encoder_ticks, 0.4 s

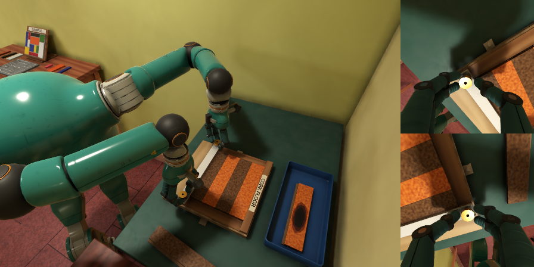R joints 137 -8 -74 56 96 -91 166, 358 281 37, 0 -1 -100, 29 -96 1, 24, tips 0 -21 145, 12 19 146, -12 20 146. L joints -36 70 76 134 98 -98 -164, 237 475 36, -1 -1 -100, 100 -6 -1, 24, tips 0 21 145, 12 -20 146, -12 -21 147. Torso joints 302. Base. Camera 700 172 585, -66 34 -68, 49 87 -5
3610,1960,1207,2681,3141,1008,3933,24,0,-21,145,12,19,146,-12,20,146,1638,2840,2916,3574,3161,929,181,24,0,21,145,12,-20,146,-12,-21,147,302,0,0,2048

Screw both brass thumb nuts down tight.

3604,1960,1223,2683,3126,997,3528,27,0,-22,145,12,22,146,-12,21,146,1620,2841,2933,3571,3170,936,578,26,0,22,145,12,-21,146,-12,-21,147,302,0,0,2048
